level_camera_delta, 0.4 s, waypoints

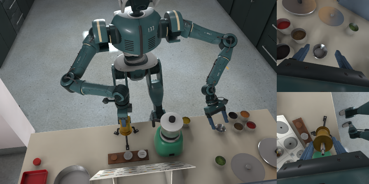R -96 930 679, 0 100 1, -1 -1 100, 60. L 442 1044 722, 33 71 -62, -88 0 -47, 86. Base. Camera 1107, -2 73 69, 100 2 0

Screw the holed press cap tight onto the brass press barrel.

R500500500500502499515 L500500500 B500500500
